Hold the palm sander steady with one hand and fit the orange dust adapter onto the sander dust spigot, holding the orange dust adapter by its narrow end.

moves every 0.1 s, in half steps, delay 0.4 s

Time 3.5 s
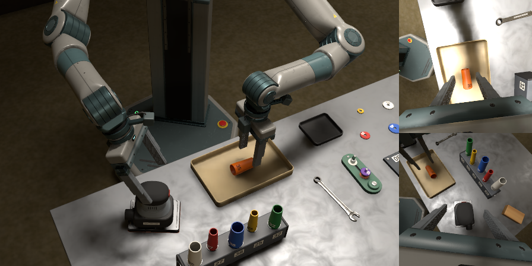C549 R480765445540591490476500403113e419714530 L545791489500600500548500412063e609733545

R501508504500500500497 L500506502500500500497
R502520502 L500518502
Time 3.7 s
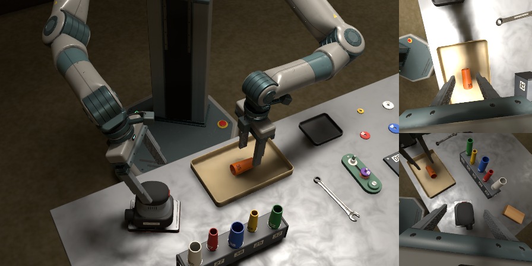C549 R480764446540591490476500403113e419715530 L545791489500600500548500412063e609733545

R508540500500500500496 L500534502500500500494
R512554498498500500489 L502546502500500500489
R514558499 L500548502
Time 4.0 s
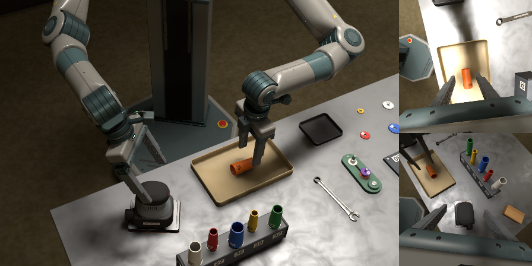C549 R480764446540591490476500403113e419715530 L545791489500600500548500412063e609733545

R514556499498500500497 L500546502498500498497
R510544500500500500500 L498536502
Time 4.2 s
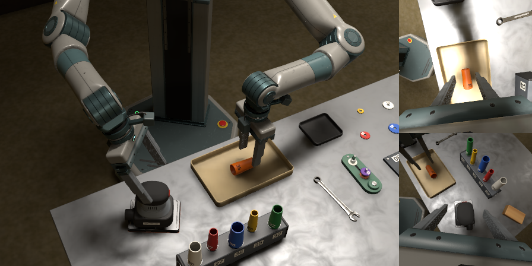C549 R481766446540591491476500403110e419715530 L545792489500600500548500412060e609733545

R506532501 L498526502
R503518504 L498516502500500500500
